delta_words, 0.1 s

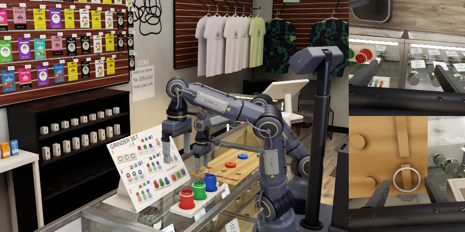R 136 708 1874, 0 100 0, -55 0 -84, 68. L 8 424 1239, 0 100 0, -55 0 -83, 110. Base. Camera 748, 0 23 97, 100 0 0

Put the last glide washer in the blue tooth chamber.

R down 8 L right 0
